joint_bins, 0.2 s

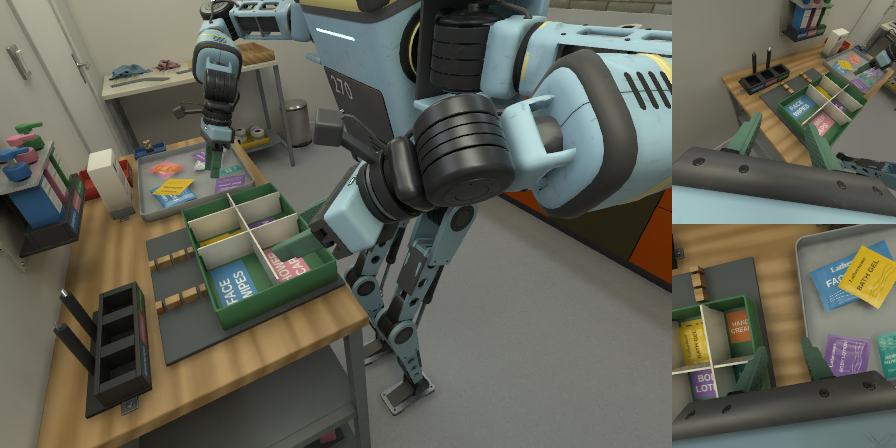R joints 114 53 -118 131 -124 66 82, 415 -216 941, 37 4 -93, 10 -100 -1, 47. L joints 108 110 -93 132 -59 42 -40, 359 364 1096, 56 -61 -57, -73 -68 2, 60. Torso joints 482. Base. Camera 440 701 1352, -29 -75 -59, -90 42 -9

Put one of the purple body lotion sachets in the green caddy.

131 156 118 129 129 106 76 109 128 128 128 128 128 128 128 139 128 128 128 128
